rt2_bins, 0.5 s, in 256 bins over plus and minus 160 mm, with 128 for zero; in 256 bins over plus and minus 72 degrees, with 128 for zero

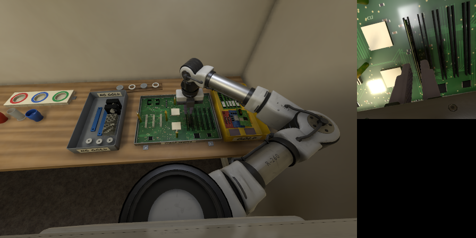R 654 -66 897, 0 0 -100, 2 -100 0, 14. Base. Head -2 54. Camera 242 -3 1411, 58 -2 -81, -4 -100 0

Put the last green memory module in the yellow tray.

0 127 128 115 128 128 128 222 128 128 128 128 128
